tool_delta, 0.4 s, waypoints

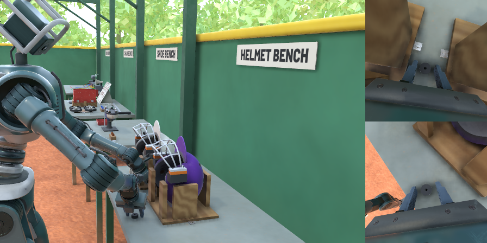R -169 619 1345, 7 82 57, 99 1 -13, 48. L -110 620 1624, 53 82 23, 39 1 -92, 42. Base. Camera 640, 1 18 98, 100 -3 0

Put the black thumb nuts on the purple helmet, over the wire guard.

R500500500500500500465 L500499500500500500470 B500500500
